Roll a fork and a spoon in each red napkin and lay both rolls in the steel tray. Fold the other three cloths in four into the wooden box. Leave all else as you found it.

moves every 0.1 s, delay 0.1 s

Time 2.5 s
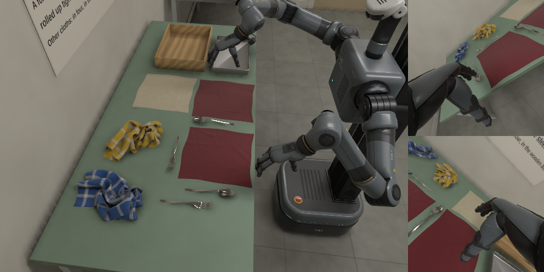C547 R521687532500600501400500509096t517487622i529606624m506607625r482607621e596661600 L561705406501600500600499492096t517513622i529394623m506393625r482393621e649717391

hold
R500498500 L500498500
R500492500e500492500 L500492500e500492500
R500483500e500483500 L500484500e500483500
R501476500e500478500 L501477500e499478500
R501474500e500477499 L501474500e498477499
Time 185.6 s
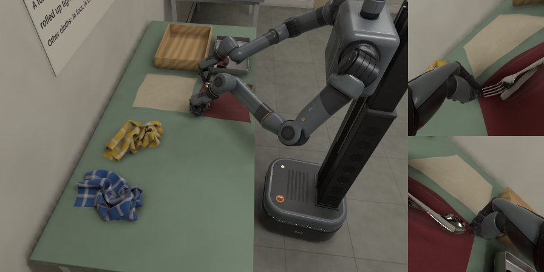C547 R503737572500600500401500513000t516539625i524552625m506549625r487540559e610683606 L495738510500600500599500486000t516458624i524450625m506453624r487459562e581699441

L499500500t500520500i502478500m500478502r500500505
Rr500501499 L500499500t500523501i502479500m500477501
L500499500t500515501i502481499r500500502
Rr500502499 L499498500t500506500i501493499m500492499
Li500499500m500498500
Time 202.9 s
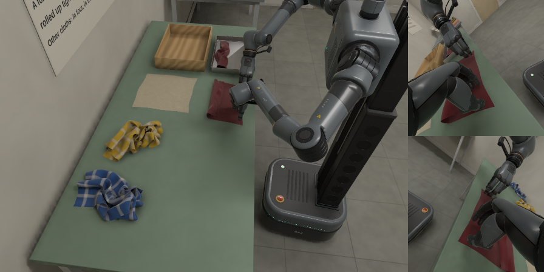C547 R554733553500600500473500404036t517521623i526573625m506573625r487540567e622651628 L541733502500600500488500401036t517480624i526427624m506427624r487460567e577668401

R500507499 L500508501
R500507499 L500508501
R500508500 L499508501
R499507500 L499508501
R499506500 L500506501
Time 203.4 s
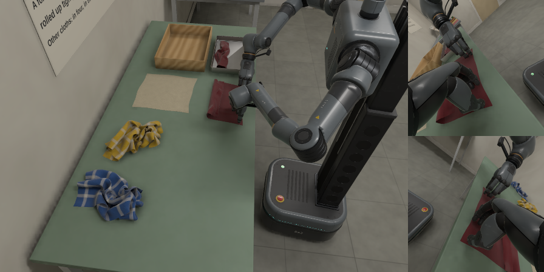C547 R554737553500600500473500404036t517521623i526573625m506573625r487540567e621653627 L541737503500600501488501401036t517480624i526427624m506427624r487460567e578671403

R500504500 L500504500
L500503500
R500502500
hold
hold
R500502499t500505500i500495500m500495500 L500503501t500494500i500504500m500505500
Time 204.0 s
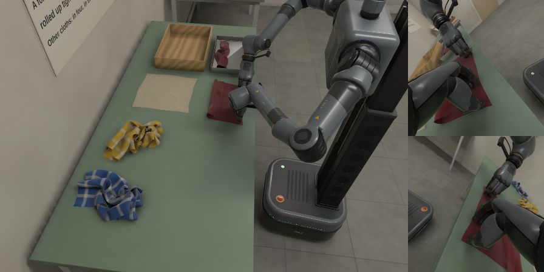C547 R554738553500600500473500404036t517521623i526573625m506573624r487540567e621654627 L541738503500600500488500401036t517480624i526427624m506427624r487460567e577671403

R499502498 L500503502
R499502498m500495500 L500503502i500504500m500505500
R499503498t500503500i500495500m500495500 L500503502t500495500i500504500m500505500
R499503498t500503500i500495500m500495500 L500503503t500495500i500504500m500505500
R499502499i500495500m500495500 L500504503t501495500i500505500m500505500
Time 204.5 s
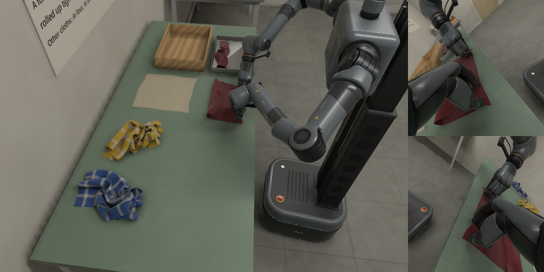C547 R553738552500600500473500404024t516525623i525567625m506566625r487540567e620654627 L541738504500600500488500401026t516476624i525432625m506434625r487460567e577671403

R499503499t500504500i500495500m500495500 L500504502t501494500i500505500m500505500
R499503498i500495500m500495500 L501504502i500505500m500505500
Rt500504500i500495500m500495500 L501504503t501493500i499505500m500505500
R499503499t500504500i499495500m500495500 L501504503t501493500i499506500m500505500
R499503499t500504500i499494500m500495500 L500504503t500492499i499506500m500505500
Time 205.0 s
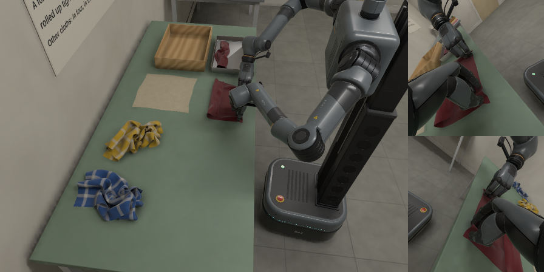C547 R553738550500600500473500404011t516531623i525560625m506557625r487540567e620655626 L541738505499600500488500401013t516471625i525439625m506443625r487460567e577672404

R499503499t500504500i499494500m500495500 L500504503t500491499i499507499m500505500
R499503499t500504501i499493500m500495500 L500504502t500493499i499507499m500505500
R499503499t500504500i499493499m500495500 L500504502t501494500i499507500m500506500
R499503499t500505500i499492498m500495500 L500504502t501495500m500506500
Rt500506500 L500504501t500495500i499507499
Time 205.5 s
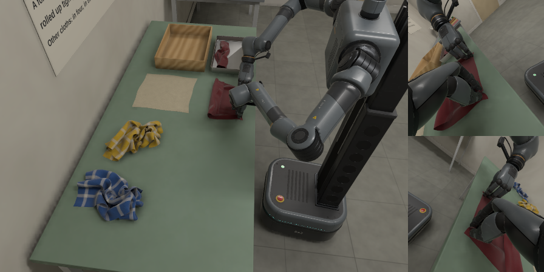C547 R553737549500600500473500404000t516536624i524553625m506550625r487540567e619655626 L542738507500600501488501401000t516463624i524447626m506449625r487460567e576673405

R499503500t501505500 Lt501495498i500505498m500503498
Rt501508498i500495499m500495498 Lt501487496i499508497m500506496r500500498
Rt502515495i499491497m500492496r500500497 Lt502481493i499510496m500509495r500500497
Rt502520493i499489496m500491495 Lt502480493i499511496m500510495r500500497
Rm500491495r500500497 Lr500500497
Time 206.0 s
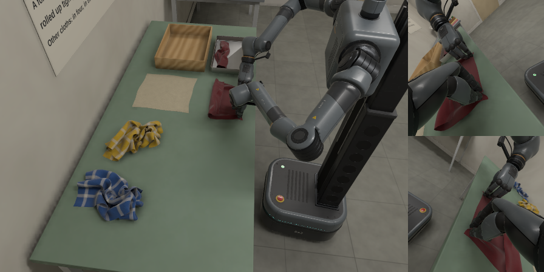C547 R553737549500600500473500404000t516536625i524551625m506548625r487540564e619655626 L542738507500600500488500401000t516463624i524449625m506451625r487459564e576673405

R499502501t503526489i499486494m500489493r500500497 L499503500t503474490i499514494m500512493r500500497
R498500501t503527489m500488493r500500497 L498501500t504473489i499515494m500512493r500500497
R496497501t503528489i499485494r500500497 L496497500r500500497
R495493502m500488493r500500497 L495494500t504473489r500500497
R495490502500499500500 L495491501500501500500m500512493
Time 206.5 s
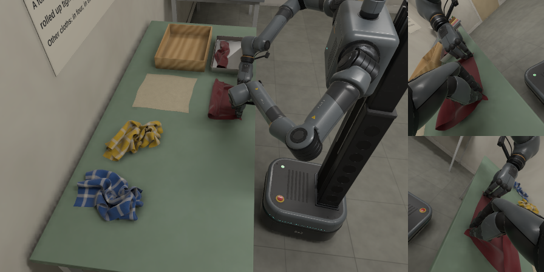C547 R551737549500600500473500404000t516537625i524550625m506548625r487540560e618655626 L541737507500600500488500401000t516463624i524449625m506452625r487459560e576673406

R496489502r500501498 L495490501r500499498
R496490502 L495490501
R495490502r500501499 L495490501r500499499
R494491502500499500500r500501499 L495491501500501500500r500499499
R494492502r500501499 L494492501r500499499
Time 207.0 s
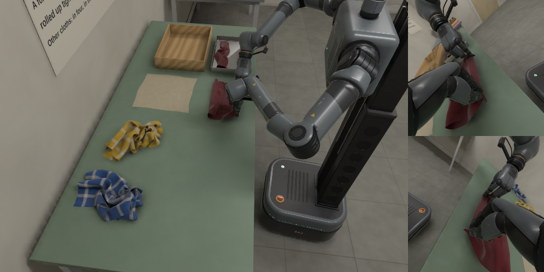C547 R548731550500600500474500403000t516537625i524550625m506548625r487542557e617652626 L538731508500600500487500401000t516463624i524449625m506452625r487458557e573670406

R494492502500499499500r500501499 L493493502500501499500
R492492503 L493494503
R491493502499500499500 L493494502499500499500
R492494502500500498500 L493494502499500498500
R492494503500499498500 L493494502
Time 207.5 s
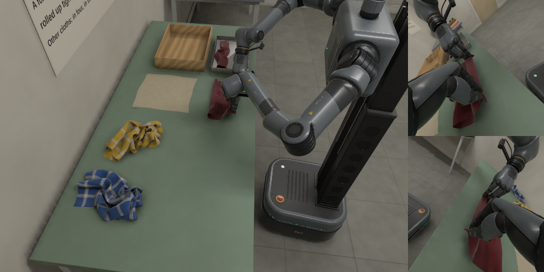C547 R544727552502600500475500403000t516537625i524550625m506548625r486543556e615651625 L534728509502600500486500401000t516463624i524449625m506452625r486457557e570669409

R492493503 L493495502500500499500
R491493503500499499500 L493495502500500499500
R492493503 L493494502500501499500
R492493503500500499500 L493494502500501499500
R492493503500500499500 L492494502500500499500
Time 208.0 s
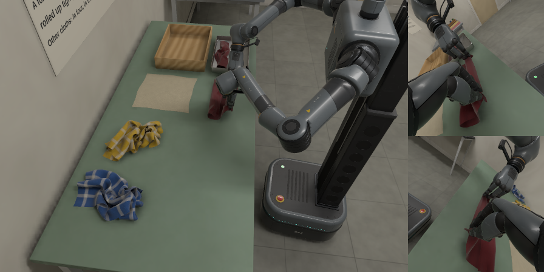C547 R540723553504600500477501403000t516537625i524550625m506548625r486543556e612651624 L530725510504600500485500401000t516463624i524449625m506452625r486457557e568669411

R491493503500499499500 L492494503500500498500
R492493502500499498500 L493494503
R492494502 L493495502500500499500
R492494503500500499500e493496497 L492495502500500499500
R491494503500499499500 L492495502
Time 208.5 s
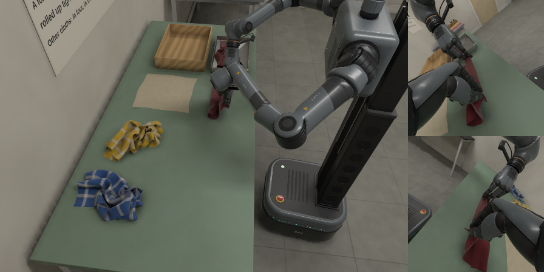C547 R535719554507600499477501403000t516537625i524550625m506548625r486543556e609650622 L526722511507600500485501401000t516463624i524449625m506452625r486457557e565668414

R490494503500499498500 L493495502500501498500
R490495502500499498500 L492496502500501498500
R490495503500499498500 L491496502500500498500
R491495503500500498500 L491496502499500498500
R491495503500500498500 L492495502500500498500
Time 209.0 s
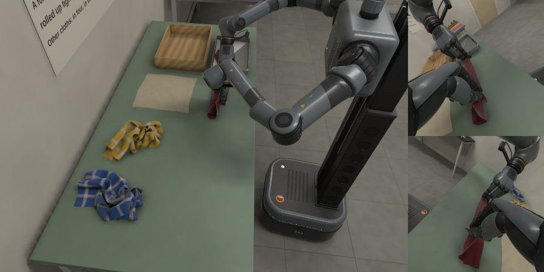C547 R531717556510599499479502402000t516537625i524550625m506548625r486543556e605650620 L522720512510599499484501401000t516463624i524449625m506452625r486457557e563668417

R490495503500499498500 L492496502500500498500
R490495502499499498500 L491496502500500498500
R490495502500500498500 L491496502500501498500
R491495502500499498500 L492496502499501498500
R491494503500499498500 L492496503499500498500
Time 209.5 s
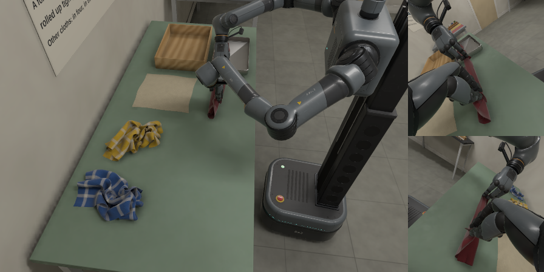C547 R525714557514599499480502402000t516537625i524550625m506548625r486543556e599650616 L517717514514599499483501401000t516463624i524449625m506452625r486457557e559667422

R491494503500499498500 L492496503500500498500
R492496503500500498500 L493497502500500498500
R494497502 L494497501
R496498501
R499499500500499500500 L499499500
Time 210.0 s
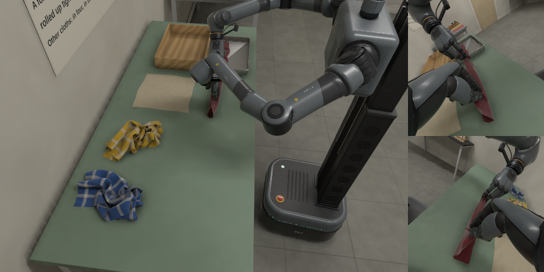C547 R521712558517599499481502402000t516537625i524550625m506548625r486543556e596650613 L514716515517599499483501401000t516463624i524449625m506452625r486457557e557666426

hold
hold
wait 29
R498500501 L498501500
R495501501 L496501501
R492502501 L493502501
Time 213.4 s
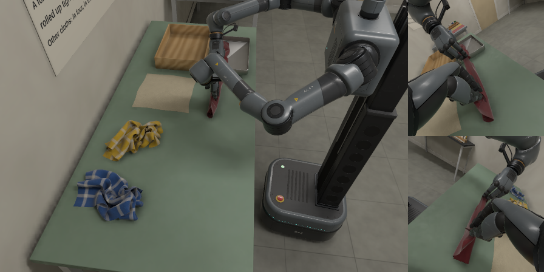C547 R521712558517599499482502402000t516537625i524550625m506548625r486543556e596650613 L513716515517599499483501401000t516462624i524449625m506452625r486457557e557666426

R490503501 L491502501
R490503502 L490502501
R490502502 L490502501
R490502502 L491502501
R490503501 L491502501
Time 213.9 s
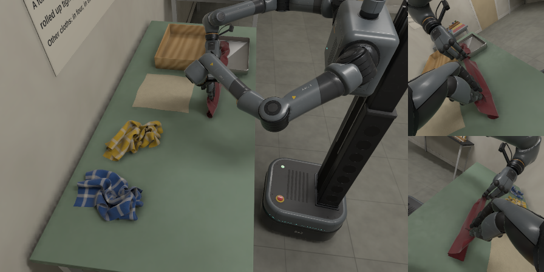C547 R515713559517599499482502402000t516537625i524550625m506548625r486543556e591651608 L508717515517599499483501401000t516463624i524449625m506452625r486457557e555666431

R489503501e490497490 L490503502
R489503502e491498490 L490503501
R490505502 L492504501
R491506502 L493505501
R492506501 L493505501
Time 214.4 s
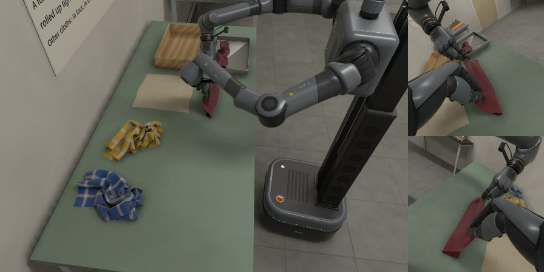C547 R510716560517598499482502402000t516537625i524550625m506548625r486543556e586652602 L503719516517598499483501401000t516463624i524449625m506452625r486457557e554666435

R492507501 L493505501
R492508501 L493506501
R492508501 L494507501
R493507502 L494507501
R493507501 L493506500
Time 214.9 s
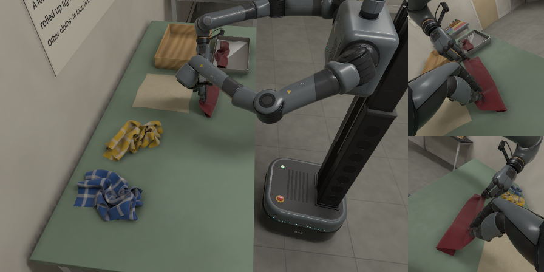C547 R505719561517599499482502402000t516537625i524550625m506548625r486543556e583653597 L500722517517599499483501401000t516463624i524449625m506452625r486457557e553666439

R493508501 L494506501
R494509501 L496507501
R496510501 L497508500
R497510501 L497508500
R497510500 L497508501
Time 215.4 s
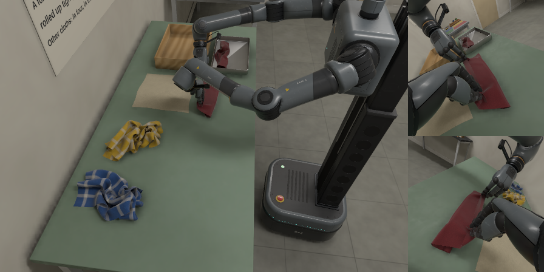C547 R502724561517599499482502402000t516537625i524550625m506548625r486543556e580655590 L497726517517599498483501401000t516463624i524449625m506452625r486457557e552666443

R496510500 L497509500
R497511500 L498509500
R498511500 L499509500
R500511501 L500508500
R501510500 L500508500
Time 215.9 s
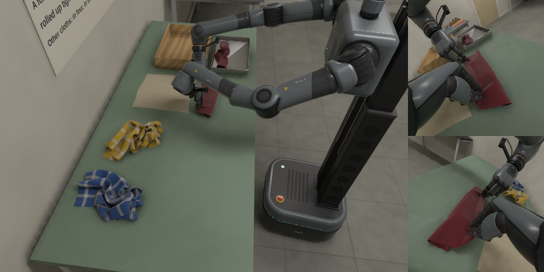C547 R501730561517599499482502402000t516537625i524550625m506548625r486543556e577656581 L496731517517599498483501401000t516463624i524449625m506452625r486457557e552667447

R501508499e495504482 L500507500
R501506500e497507485 L501505500
R502505500e499506494
Re500504500
hold
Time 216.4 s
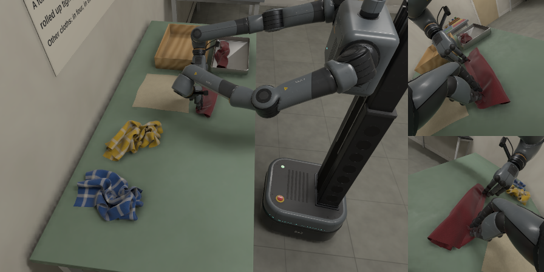C547 R501734561517599499482502402000t516537625i524550625m506548625r486543556e576659574 L496734517517599499483501401000t516463624i524449625m506452625r486457557e553668448

hold
hold
hold
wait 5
L500500500
hold
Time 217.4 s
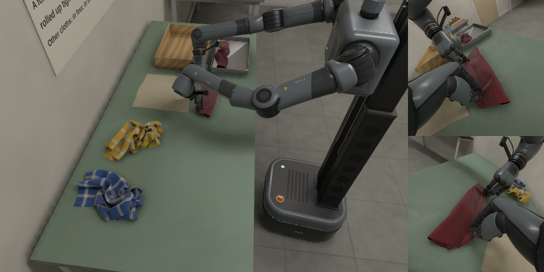C547 R501734561517599499482502402000t516537625i524550625m506548625r486543556e576659575 L496734517517599498483501401000t516463624i524449625m506452625r486457557e553668448

hold
hold
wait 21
Re501503504 L501500500 B501500500
R502500500 L503500499 B502500500
R504500500 L504500499 B504500501
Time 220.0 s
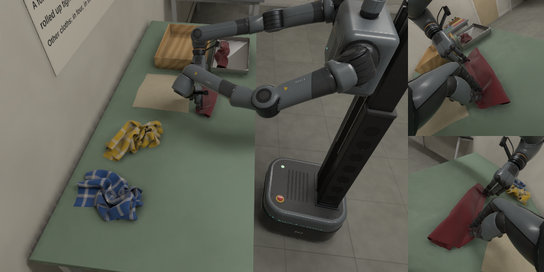C547 R501734561517599499482502402000t516537625i524550625m506548625r486543556e577661578 L496734517517599498483501401000t516463624i524449625m506452625r486457557e553669447

R505500500 L504500499 B505500501
R505500499 L505500499e500499493 B506500500
R506500498 L507500498e500499491 B506500500
R508500498 L507499497 B507500500
R508500499 L508500498 B508500500
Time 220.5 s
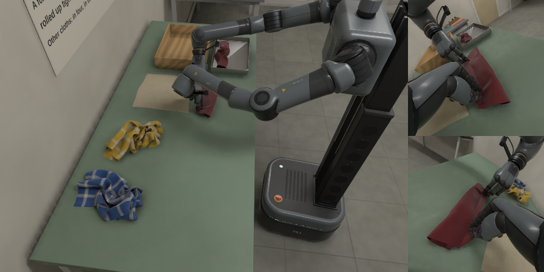C547 R501734561517599499482502402000t516537625i524550625m506548625r486543556e579665585 L496734517517599498483501401000t516463624i524449625m506452625r486457557e551669444

R508500499 L508500498 B509500500
R509500498 L509500498 B509500500
R509500498 L509500498 B509500500
R509500498 L509500497 B509500500
R509499498 L509500498 B509500500
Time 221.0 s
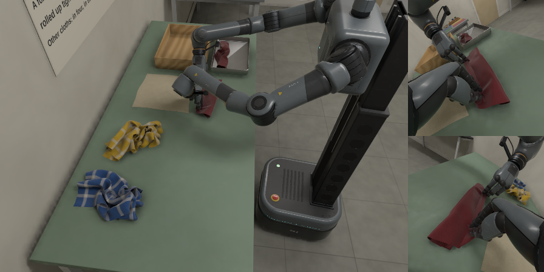C547 R501734561517599499482502402000t516537625i524550625m506548625r486543556e580669593 L496734517517599498483501401000t516463624i524449625m506452625r486457557e548670440

R508500498 L508500498 B509500500
R508500499 L508500498 B508500500
R508500498 L508500498 B508500500
R507499498 L507500497 B507500500
R506500499 L506499498 B506500500
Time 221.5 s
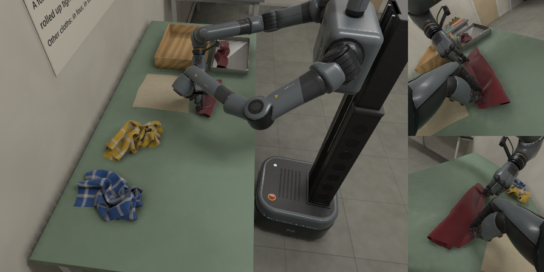C547 R501734561517599499482502402000t516537625i524550625m506548625r486543556e580672600 L496734517517599498483501401000t516463624i524449625m506452625r486457557e545671436

R505500499 L505500499 B505500500
R504500499 L504500499 B504500500
R503500499 L503500499 B503500500
R503500500 L502500499
Re500497504
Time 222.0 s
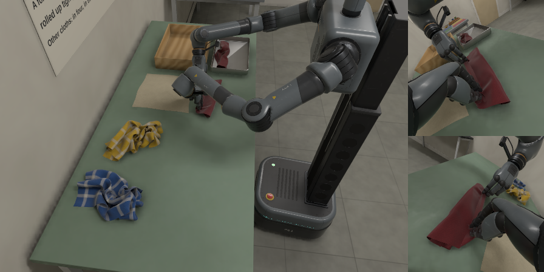C547 R501734561517599499482502402000t516537625i524550625m506548625r486543556e579673601 L496734517517599498483501401000t516463624i524449625m506452625r486457557e544672435

L501499500
hold
hold
hold
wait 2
R500498500500500498500 L500498500500500498500
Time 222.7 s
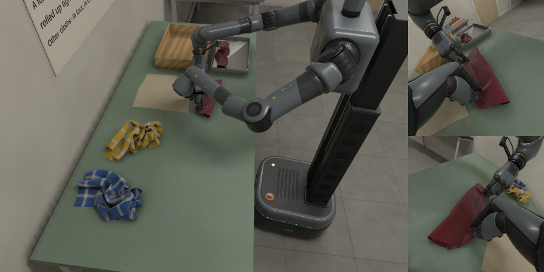C547 R501734561517599499482502402000t516537625i524550625m506548625r486543556e579672602 L496734517517599499483501401000t516463624i524449625m506452625r486457557e544672435

R500496500500500495500 L500497500500500495500
R500494499499500492500 L499495500499500492500
R500493500499500489500 L499494500499500489500
R500492500499500488500 L499493500499500488500
R500492500499500488500 L500494500499500488500
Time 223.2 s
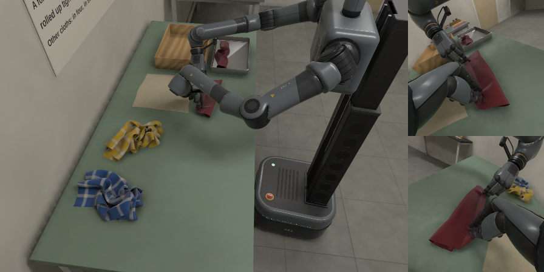C547 R502732561528596498482503402000t516537625i524550625m506548625r486543556e575670598 L496732517528596498484503401000t516462624i524449625m506452625r486457557e542671439

R500492499499500489500 L500494500499500489500
R500492499500500489500 L500494500499500489500
R500493499500499491500 L500495500499500491500
R500495499500499493500 L500496500499501494500
R501497500 L500498500499501497500
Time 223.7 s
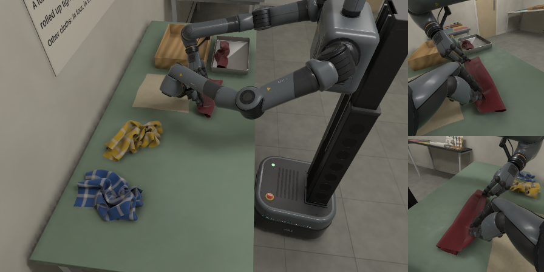C547 R502727561548588496483505402000t516537625i524550625m506548625r486543556e564662583 L497728517548588496485504401000t516462624i524449625m506452625r486457557e539669449

R501499500500500499500
hold
hold
hold
hold
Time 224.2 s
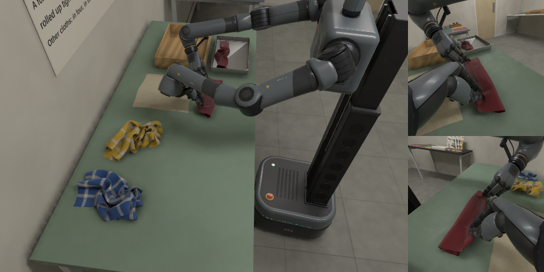C547 R502727561550587496483505402000t516537625i524550625m506548625r486543556e564661582 L497728517549587495484504401000t516462624i524449625m506452625r486457557e539668450

Rt503526489i499486494m500489493 Lt504474489i499513494m500511493
Rt502516493i500495497m500497496r500499503 Lt503484494i500504498m500503496r500501503
Rt501501498i501508500m500510499r500497506 Lt501500498i501493500m500490499r500503506
Rt500492499i501509499m500516500r500499506 Lt501509499i501489500m500484500r500501506
Rt500489500i501514500m500516501r500499506 Lt501512500i501484500m500485500r500501506
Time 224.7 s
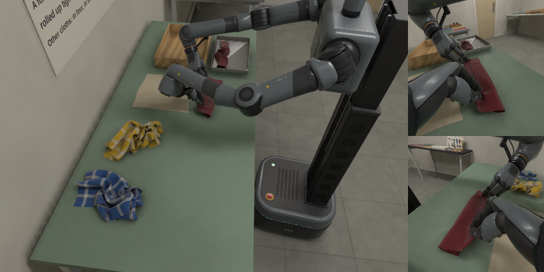C547 R502727561550587496483506402000t516538623i524553625m506551624r487541560e564661582 L497728517549587495484504401000t516461623i524446625m506448624r487459560e539668450

Ri501510500m500509500r500500505 Lt500510501i501491499m500492500r500500505
Rt500497500m500502500 Lt500504501m500498500
Ri500501500 Li500501500
hold
Lt500499500
hold
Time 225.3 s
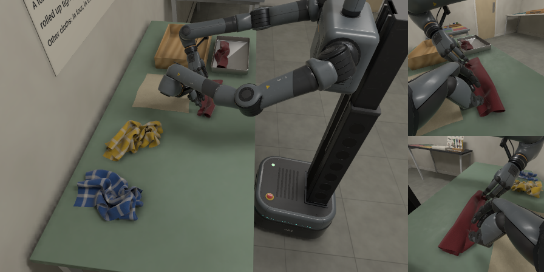C547 R502727561550587496483506402020t517528623i525565624m506565625r487540567e564661582 L497728517549587495484504401021t517472624i525435625m506435625r487460567e539668450

hold
R500498502501503502500t500495500i500504500m500505500 L501498500500497502500t500503500i500497500m500497500
R503496503502506504500t500490500i501510500m500510500 L502496499499493504500t500509500i501491500m500491500
R507494505503510506500t500485500i501515500m500515500 L504494498498489506500t500514500i501486500m500486500
R509492506503513507500t500484500i502516500m500516500 L507492499497487507500t500517500i502484500m500484500
R509491506504514507500e534506542 L507492499497486508500t500513500i501488500m500488500
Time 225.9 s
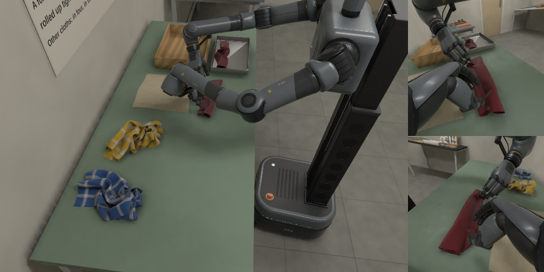C547 R504725562543590495472508404045t516516623i526578625m506578625r487540567e575668600 L497726517543590499496501400043t517482624i526423625m506423625r487460567e542670437

R509491505504514508500 L506493498497486508500e510495467
R508491505504514508500 L506493498497486508500
R508492505504514508500 L506492499498486508500
R508492505504514508500 L507493499498486508500
R509492505504513507500 L507492499497486509500
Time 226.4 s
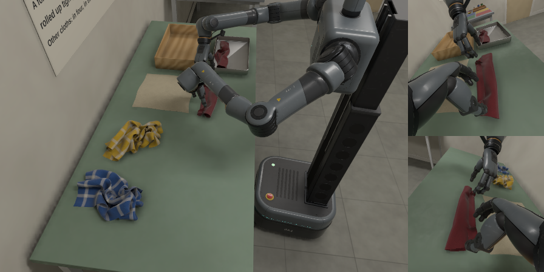C547 R508721565528596493447509416061t516508623i527586624m506586625r487540567e591668617 L500722516529596503523496403062t517493624i527414625m506414625r487460567e547667422

R509492505504513507500 L506492499497486509500
R508492505504514508500 L506493500497486508500
R508492505504514508500 L506493500497487508500
R508492505504513508500 L507493500497487508500
R508493504504513508500 L507493499498486508500
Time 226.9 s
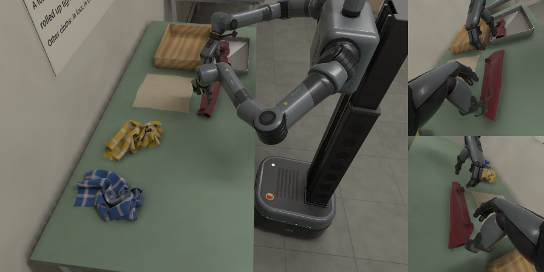C547 R511717568513599495428506431061t516508623i527586624m506586625r487540567e602667624 L503719516514599503545496411062t517493624i527414625m506414625r487460567e551666415

R508493504504513507500 L506493500498486508500
R507494504503511506500 L504495500498489507500
R505496502502508504500 L503496500498492505500
R502498501502504502500
hold
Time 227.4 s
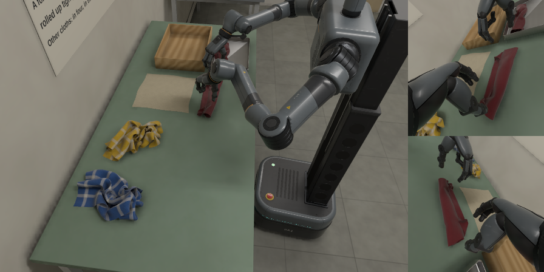C547 R515713570501600500414500449061t516508623i527586624m506586625r487540567e612667628 L505715516500600500564500423062t517493624i527414625m506414625r487460567e555669413

L500501500500500500500
hold
hold
hold
hold
B500500496
